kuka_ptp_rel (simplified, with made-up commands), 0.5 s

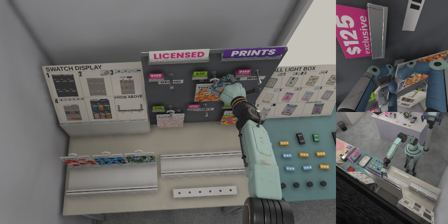R joints 9 31 84 -71 -20 -91, 777 -47 467, 90 18 -39, -43 37 -83, 18, tips 0 11 132, 17 10 108, -16 11 107. Torso joints 309. Base. Camera 207 200 1425, 41 -2 -91, -5 -100 0

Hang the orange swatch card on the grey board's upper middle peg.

PTP_REL {A1 -0.09, A2 0.94, A3 -0.83, A4 0.34, A5 0.05, A6 -0.32}
GRIP(21.3)
SET_thumb({thumb_x 0.0, thumb_y 5.6, thumb_z -3.7})
